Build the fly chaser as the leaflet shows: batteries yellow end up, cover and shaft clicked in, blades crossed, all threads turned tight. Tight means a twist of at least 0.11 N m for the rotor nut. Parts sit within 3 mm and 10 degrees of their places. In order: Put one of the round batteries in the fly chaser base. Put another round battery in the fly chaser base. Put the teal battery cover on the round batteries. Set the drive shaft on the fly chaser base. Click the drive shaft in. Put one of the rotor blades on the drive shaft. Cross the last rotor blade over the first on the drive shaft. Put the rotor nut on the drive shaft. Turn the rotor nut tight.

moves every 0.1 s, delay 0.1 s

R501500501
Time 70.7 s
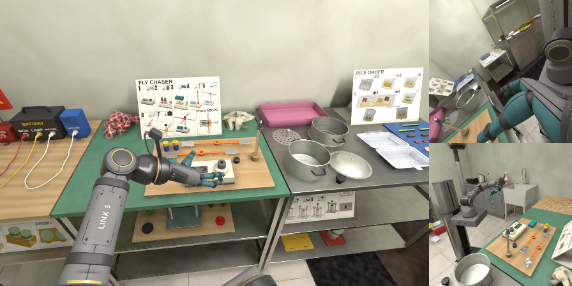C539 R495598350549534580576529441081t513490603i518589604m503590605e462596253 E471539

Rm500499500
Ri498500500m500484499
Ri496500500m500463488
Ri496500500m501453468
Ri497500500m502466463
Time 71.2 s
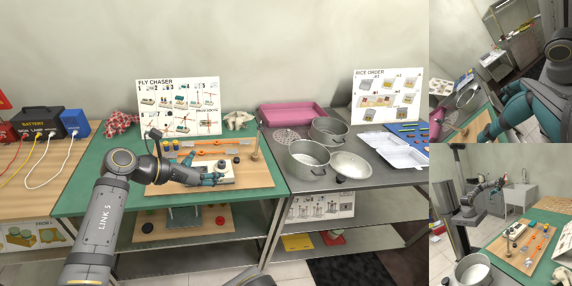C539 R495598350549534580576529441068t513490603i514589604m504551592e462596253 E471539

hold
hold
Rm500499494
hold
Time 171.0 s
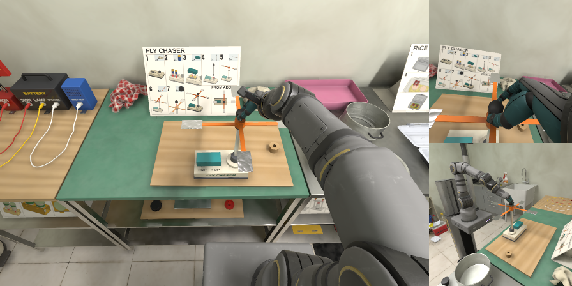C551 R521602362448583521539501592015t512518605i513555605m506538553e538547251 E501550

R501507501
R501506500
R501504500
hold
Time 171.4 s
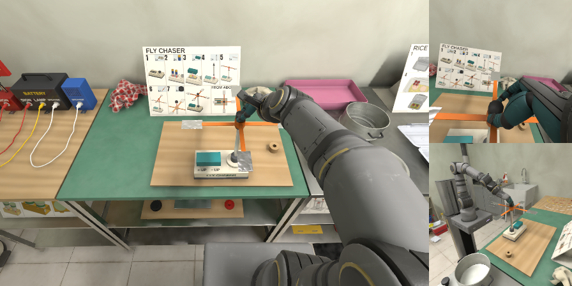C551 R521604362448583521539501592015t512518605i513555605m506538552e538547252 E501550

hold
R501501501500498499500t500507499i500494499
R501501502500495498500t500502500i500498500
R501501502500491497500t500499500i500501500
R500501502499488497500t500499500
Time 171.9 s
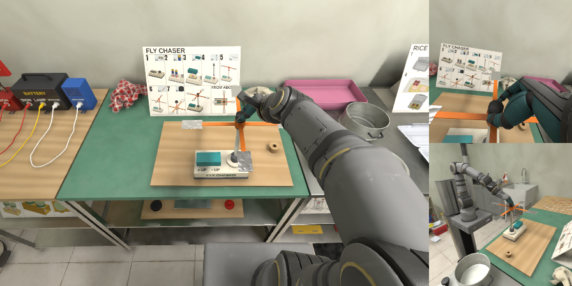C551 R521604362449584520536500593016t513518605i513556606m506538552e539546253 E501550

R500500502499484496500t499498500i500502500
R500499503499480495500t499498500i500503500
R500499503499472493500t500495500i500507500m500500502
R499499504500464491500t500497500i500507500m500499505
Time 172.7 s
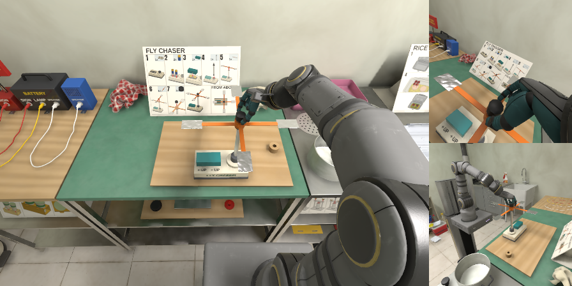C551 R521604363462592490474499597024t512513605i513564606m506536559e542546268 E501550

R498499501506456490500
R498499501507456491500
R498499500508456492500
R498499499509456493500
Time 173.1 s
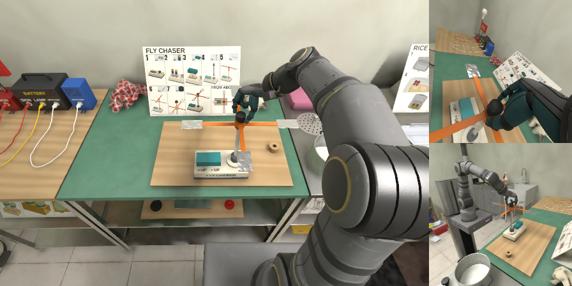C551 R520604362481596482431500572024t512514605i513565606m506536562e542548278 E501550

R499500499510456494500
R499500498511456495500m500500501
R499500498512456496500
R499500498512456498500
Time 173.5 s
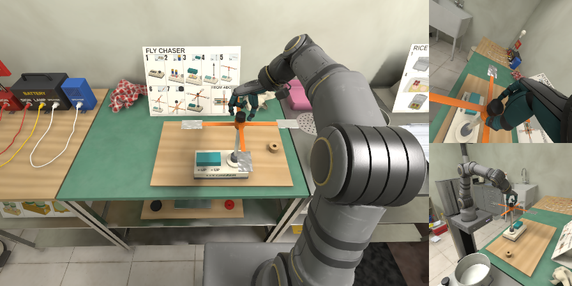C551 R520604362496599487405500530024t512514605i513565606m506536562e543551286 E501550

R500500498511456500500
R500500498509456501500
R501500498506456501500
R501500499503459501500
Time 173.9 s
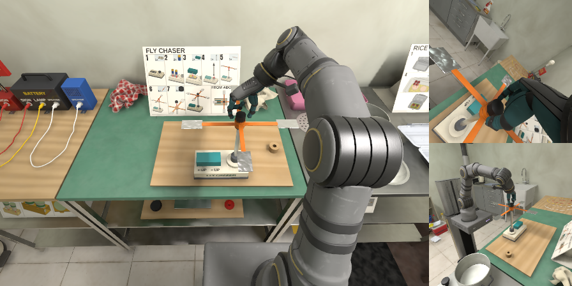C551 R520604362500600499402500481024t512514605i513565606m506536563e543555294 E501550

R501500500501470500500
hold
hold
hold
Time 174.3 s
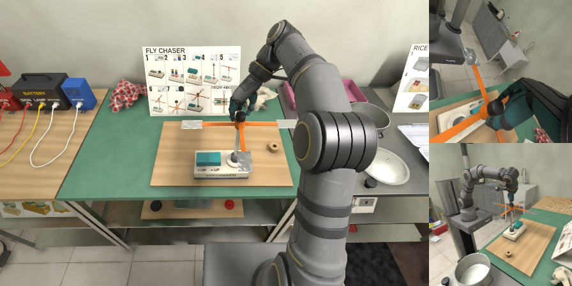C551 R520604362500600501413500451024t512514605i513565606m506536563e543559299 E501550

hold
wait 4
R500499499
hold
hold
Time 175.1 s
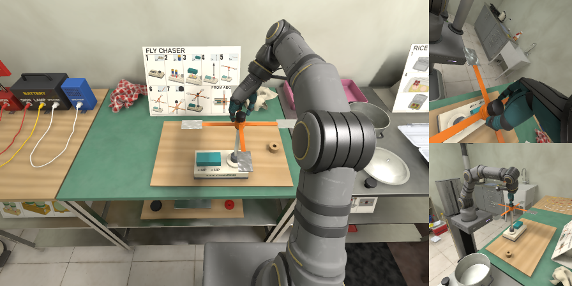C551 R520604361500600501413500450024t512514605i513565606m506536563e543558299 E501550

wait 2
Rt500506500i500494500
hold
Rt500506500i500494500
Rt500505500i500493500
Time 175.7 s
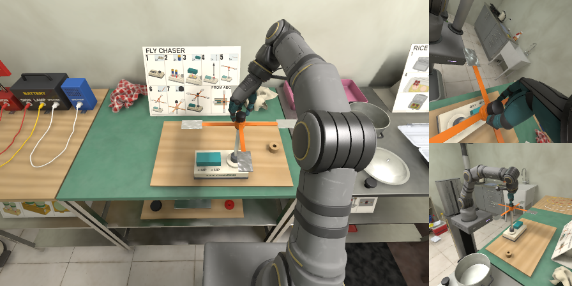C551 R520604361500600501413500450017t512518605i513560606m506536563e543558299 E501550

Rt501500500i500493500
Rt500502499i500497499
Rt501507498i501494498m500500499
Rt501512497i501491497m500500497
Rt501513497i502489497
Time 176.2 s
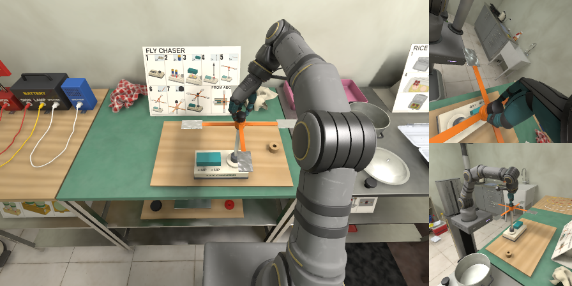C551 R520604361500600501413500450014t512520604i513556605m506536561e543558299 E501550

Rm500500497
R500498500500512500500m500500497
R500497500500533500500
R500496500500554500500m500500497
R501496500500567500500
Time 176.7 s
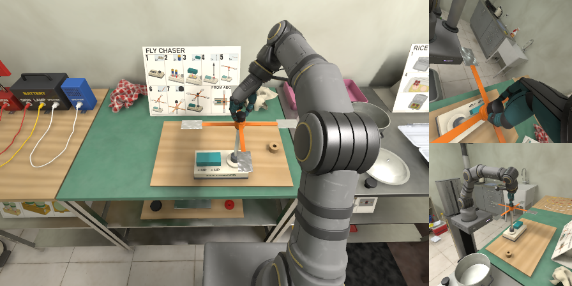C551 R520604361500600500405501468014t512520604i514556605m506536557e543554292 E501550

R501497500500571501500
R501497500500572501500m500500498
R501497500500571500500
R501497500500570500500
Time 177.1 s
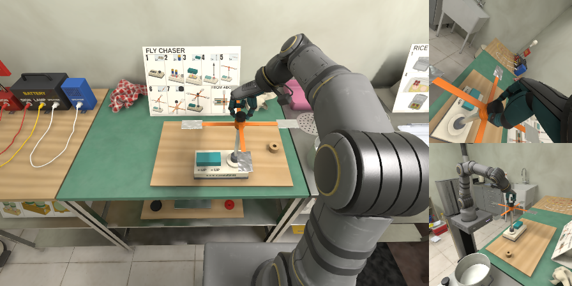C551 R520604361500600499410500544013t512520604i514556606m506536555e542547273 E501550

R501497500501567500500t503512498m500501498
R501497500502563500500
R501497500502559500500
R501497500501556499500
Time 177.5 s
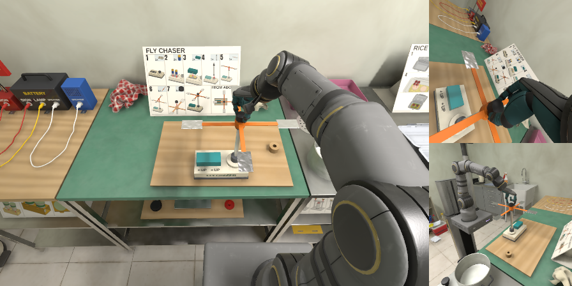C551 R520604361500600499465501594013t513522605i513557606m506537553e540546260 E501550

R501497500501555499500t501509497i501487496
R501497500500554499500
R501498501501557499500
R501497501501561499500
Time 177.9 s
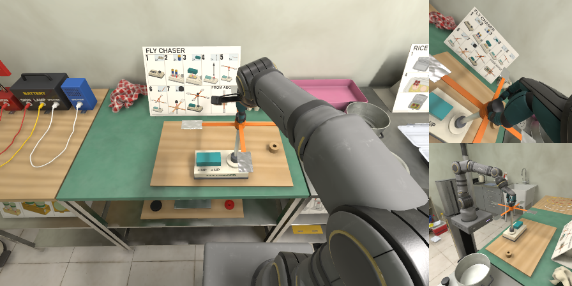C551 R520604361499600499525501597013t513522604i513557605m506537553e538546262 E501550

R502497501501566499500
R501497500500570499500
R502497499500560498500
R501497499500539498500
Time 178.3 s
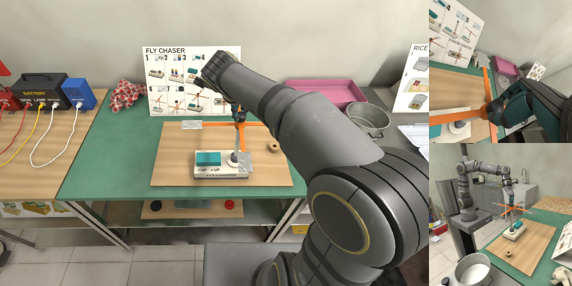C551 R521604362498600500583501555013t513521604i513557605m506537553e538548278 E501550

hold
hold
hold
hold
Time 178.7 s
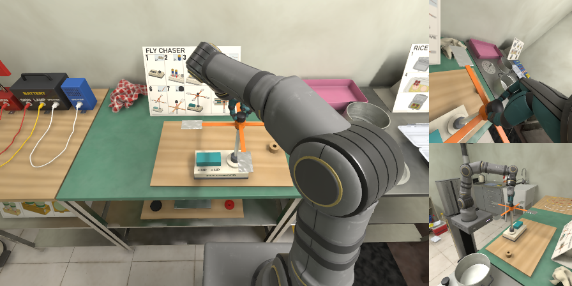C551 R521604361500600500594500534014t513521604i513556605m506537553e537550282 E501550

R501499499
hold
hold
hold
R501499500
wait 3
Rt499510498
R501498499500498500500t500505499i501494499
R501497499500493500500t501500500i500501500
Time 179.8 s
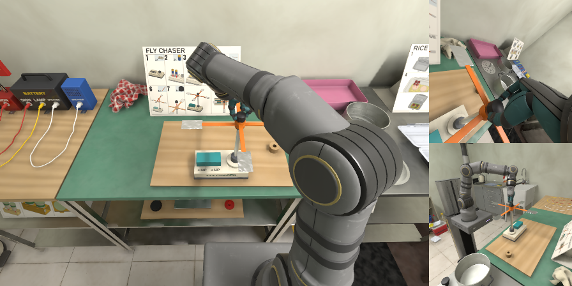C551 R521604362500600500594500534014t513520604i513556605m506537553e537550283 E501550

R501497499500475500500t500499500
R501497500500454501500t500498500i500501500
R501498500500438501500t499498500i500502500
R501499500500432500500t499497500i500503500
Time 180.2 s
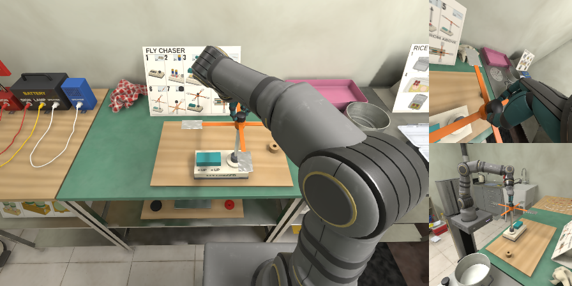C551 R521604361500600499573501568018t514518604i513559606m506537553e538547272 E501550

R500500500501432500500t500497500i500503500
R500499501501433500500t500498500
R501498501501435501500
R502498502501437501500m500500501
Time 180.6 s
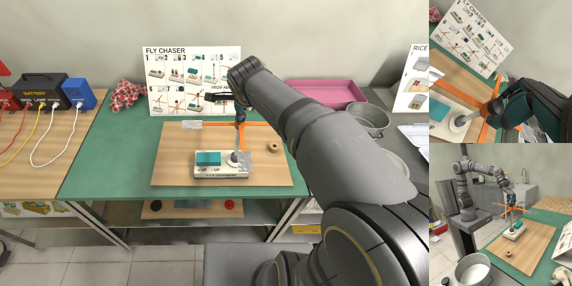C551 R520604361501600498506502600022t513516604i513562606m506537553e539546260 E501550

R501498502501437501500
R501499502501435502500
R500499502501432502500m500499503
R500499502501430502500m500500505
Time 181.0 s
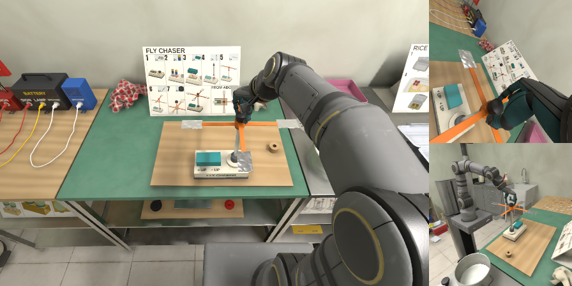C551 R521604361501600499439501579022t513516604i513562606m506537554e541546265 E501550

R499499502500429502500i500501500m500499506
R499499501500428501500
R500500500499428501500m500500503
R500500499499428501500m500500502
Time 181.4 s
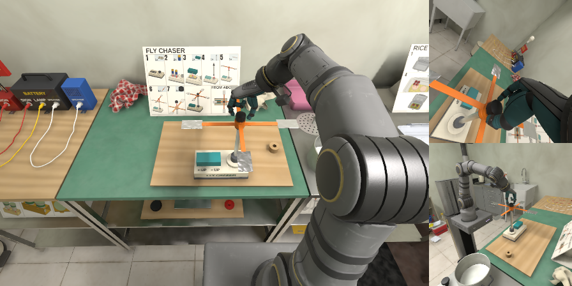C551 R520603362501600501401501512022t513516604i513563606m506536560e543550283 E501550

R501501499499439501500t499500500
R501501499499453501500m499500501
R501501499499472501500
R501500499499486500500
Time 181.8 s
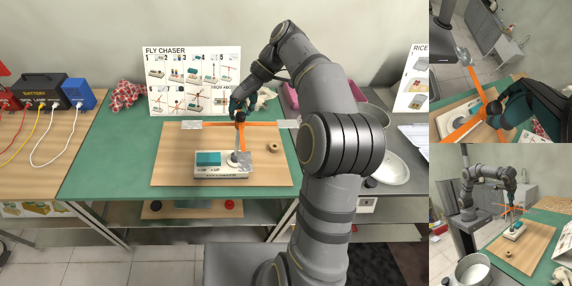C551 R520603361500600501411500454022t513516604i513563606m505536562e543557297 E501550

Rm500500501
hold
hold
Rt500504500i500495500
Rt500505500i500494500
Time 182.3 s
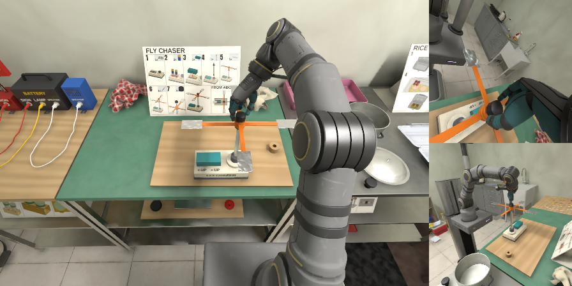C551 R520603361500600500413500451022t512516604i513563606m505536562e543558299 E501550

Ri500494500
Rt500499500i500494500
Ri500494500
Rt500504499i500496499
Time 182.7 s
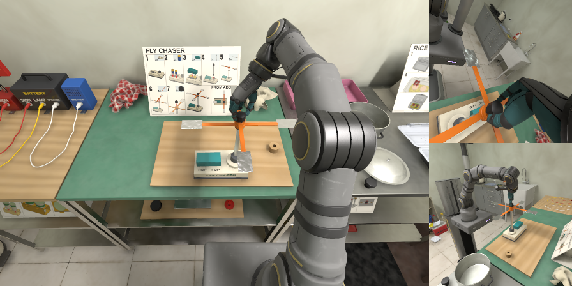C551 R520603361500600500413500451016t512517604i513556606m505536562e543558299 E501550

Rt501510499i501493498m500500498
Rt501514498i501490497m500500497
R501500501500506500500t501512498
R501500501500526500500t501512497i502488497m500500497
R501499501500548500500
R501499501500564500500m500500497
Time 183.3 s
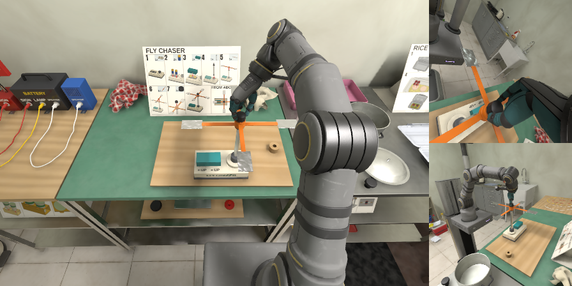C551 R520604361500600500407500463013t513520604i513556606m505536559e543555294 E501550

R501499501500571500500
R501499501500572500500
R502499501500572500500m500500497
R502500501500570500500
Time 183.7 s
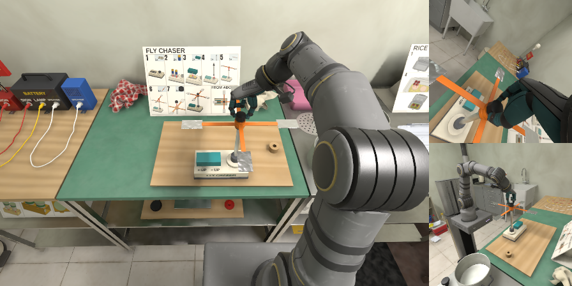C551 R520604362501600499408501539013t513520604i513556606m505536556e542547275 E501550

R502500501501568500500
R502499500501564500500
R502499500501560500500m500501499
R502499501501556500500
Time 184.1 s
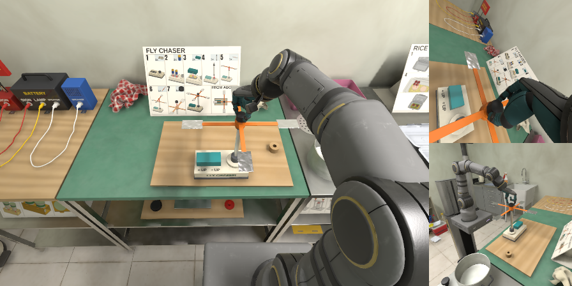C551 R521604362500600499460501592013t513521604i513557606m505536554e541546261 E501550

R502499501501555499500
R502499501500554499500
R502499500500556499500
R502499500500560499500
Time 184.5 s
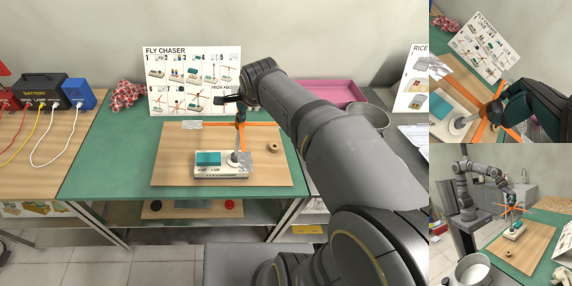C551 R521604362499600500521501598014t513521604i513557606m505537553e538546261 E501550

R503499500500565499500
R503499501500569498500
R503499500500564498500
R502499500500545498500
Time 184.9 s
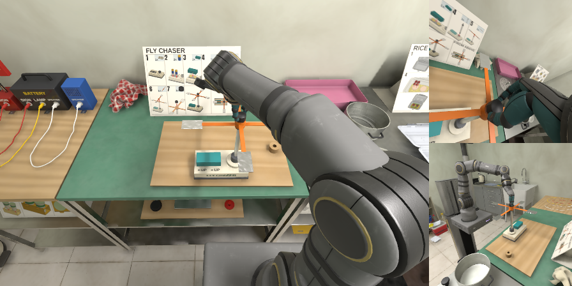C551 R521604362499600500580501560014t514521604i514556606m505537553e538548277 E501550

R502499499500524499500
hold
hold
hold
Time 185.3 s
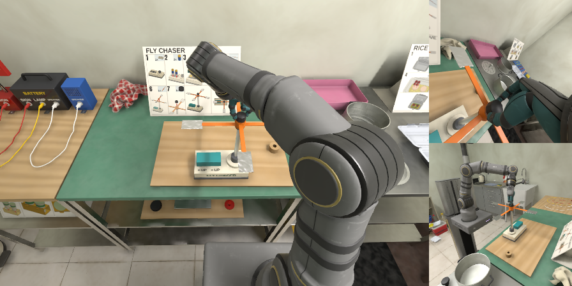C551 R521604362500600500594500534014t514520604i514556606m505537553e537550282 E501550

R501499500500498500500t499510498i500490497
R501499500500492500500t499505499i500495499
R501500500500474501500t501500500i501500500
R501500499499453501500t500499500i501501500
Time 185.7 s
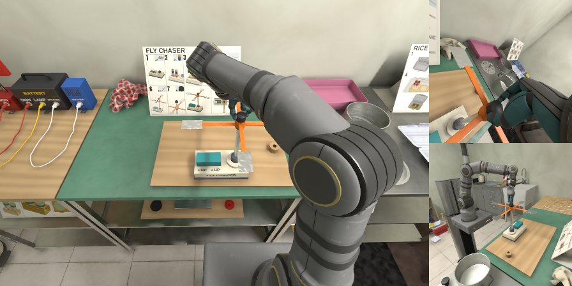C551 R521604362501600501593499537015t514519604i513556606m505537553e537549281 E501550

R501500499499438501500t500499500i501502500
R501499500500431500500t499498500i500502500
R500499500501431500500t499496500i500503500
R500498501502432500500i500505500m500499504
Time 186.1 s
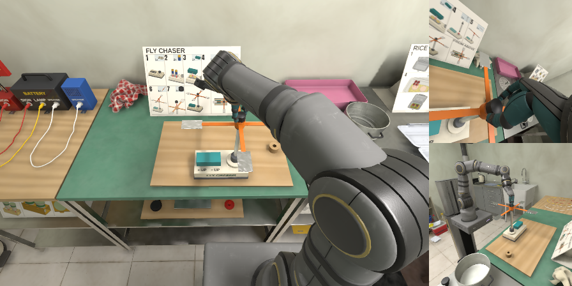C551 R521604362500600498551502586019t514517605i514560606m505537553e538546264 E501550

R501498501502435501500t499499500i499504499m500500505
R501498502502437501500m500500505
R501498503501436501500i499500500m500500505
R501499503501434501500m500500504
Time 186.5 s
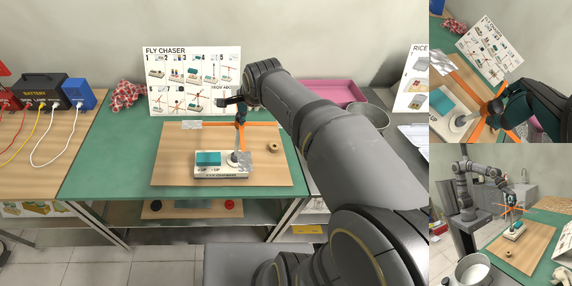C551 R521604361501600499481501598023t513515605i513564605m505537558e540546261 E501550

R500498502501432501500m500500503
R500499502501430502500
R500498502501429502500
R500499501501428502500
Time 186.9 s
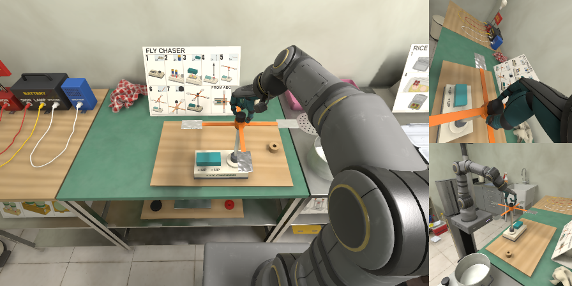C551 R520604361501600499419502558022t513515605i512564606m505537562e542547274 E501550

R500499501500428502500
R500500500500428501500
R501500500499438501500e498528554
R501501500499453501500
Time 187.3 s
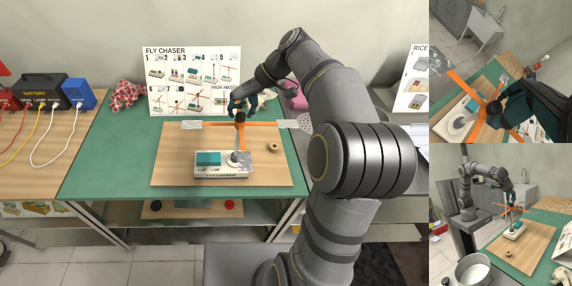C551 R520603362501600501402501482022t513515605i512564606m505537562e543555293 E501550

R501500500499471501500
R501500500
hold
hold
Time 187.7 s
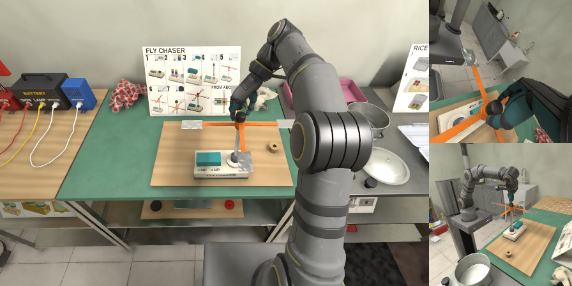C551 R521604361500600500413500451022t513515605i512564606m505537562e542559299 E501550

hold
Rt500504500i500495500
Rt500505500i500494500
Rt500505500i500493500
Rt500505500i500493500
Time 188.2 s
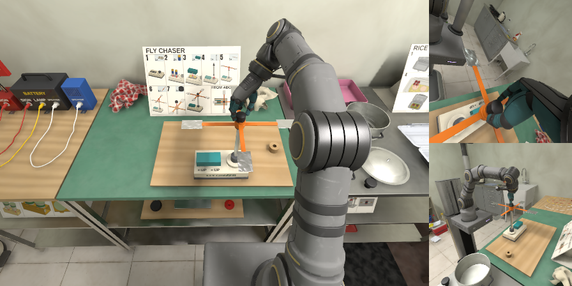C551 R521604361500600500413500450018t513518605i513560606m505537562e542559299 E501550

Rt500501499i501496499
Rt500505499i501493498m500500499
Rt500510498i501490497m500500497
Rt500511498i501489497
R501499500500507500500t501512497i502488497m500500497
R501499500500527500500i502488497m500500497
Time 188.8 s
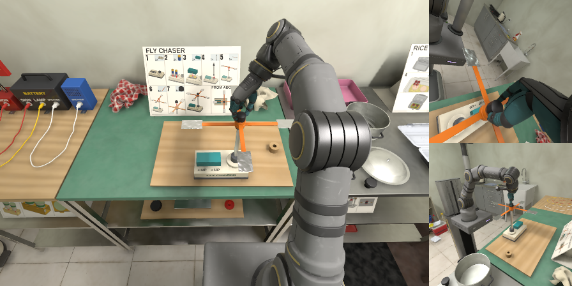C551 R520604361500600500413500451014t513521604i513557605m505537559e542558299 E501550

R501499500500548499500
R501499500500564499500m500500497
R501499500500570500500
R501499500501572500500
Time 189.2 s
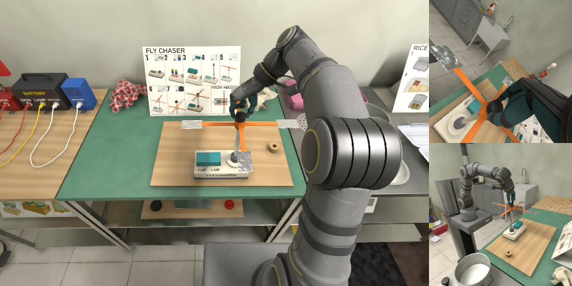C551 R520604362501600500400501510013t513521604i513557605m505537555e542551285 E501550

R502499500501572500500m500500498
R502499500501570500500
R502499500501567500500
R502499500501563500500t501510498m500501499
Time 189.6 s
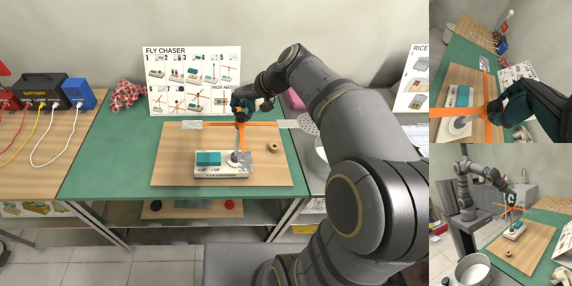C551 R521604362500600499437501578013t513521604i513557606m505537554e542546266 E501550

R502499501501560500500
R502499501501557500500
R502499501501555500500
R502499500500554499500
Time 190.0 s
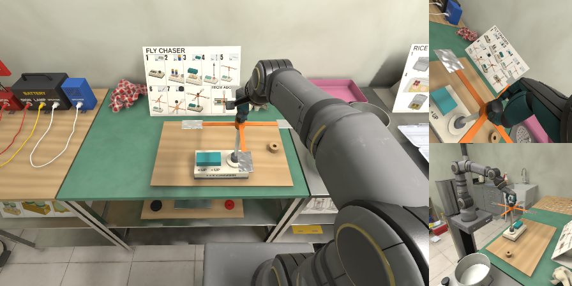C551 R521604362499600500498500600014t513521604i513557606m505538553e540546260 E501550

R502499500500556499500
R502499500500560499500
R502499501500566499500
R502499500500570499500
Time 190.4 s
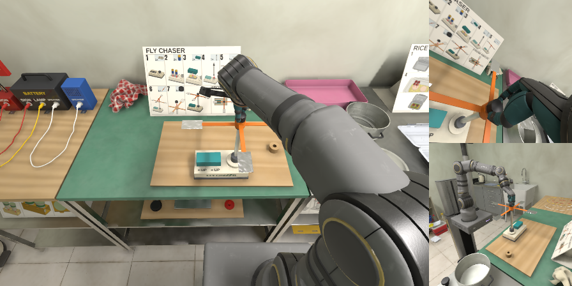C551 R521604362499600500559501581014t514521604i513557606m505538553e538546267 E501550

R502499500500565498500
R502499500500545498500
hold
hold
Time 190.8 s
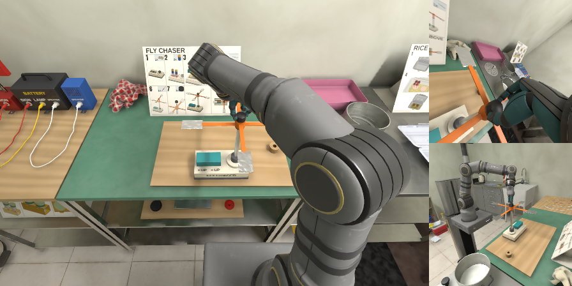C551 R521604362500600500593500535014t514521605i513556605m505538553e536550282 E501550

R502499499500502500500
hold
hold
R502499500500498500500t500510498i501490498
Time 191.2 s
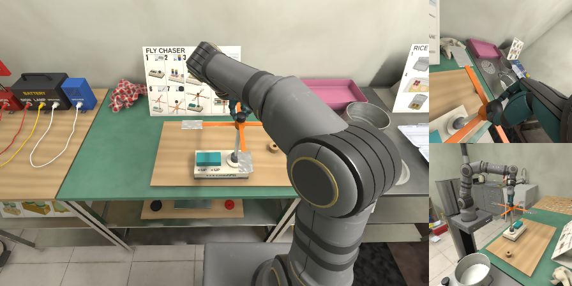C551 R521604362500600500594500534014t514520605i513556605m505538553e536550282 E501550

R502499500500493500500t500504499i500496499
R501499500500474500500t500499500i500501500
R501499500500454501500
R501499500500437501500t499499500i500502500
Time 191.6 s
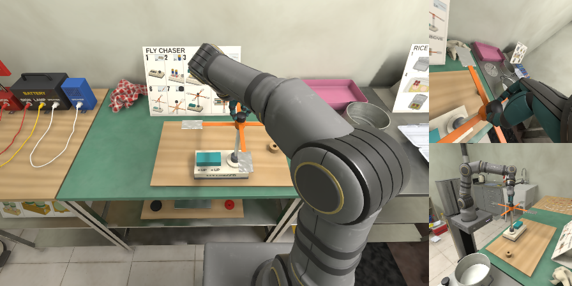C551 R521604362500600500585500553017t514519605i513558606m505538553e537548277 E501550

R501500499500431500500t499498500i500502500
R501500500501430500500t499496500i500503500
R500499501501432500500i500505500m500499504
R501498502502434501500t499498500m500500505
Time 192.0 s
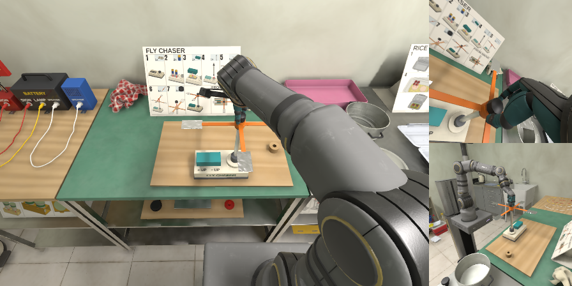C551 R521604361500600498524502597022t513515605i513562606m505537554e539546262 E501550

R501497502502436501500m500500505
R501498502502436501500i500500499m500500505
R501498502502435501500t500501500m500499504
R500498502501432501500i500499500m500499503
